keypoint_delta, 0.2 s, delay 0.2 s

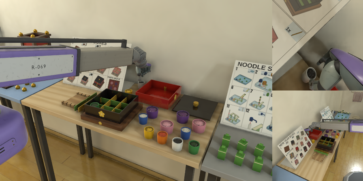R 29 548 1252, 3 99 12, 25 -13 96, 26, tips 15 16 122, 15 78 123, 6 36 87, -8 31 78, -18 32 70. Base. Camera 619, 0 45 89, 100 0 0

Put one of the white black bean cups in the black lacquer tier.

R500504503503500506501501497t500500500i500499500m500500500r500500500l500500500 B500500500
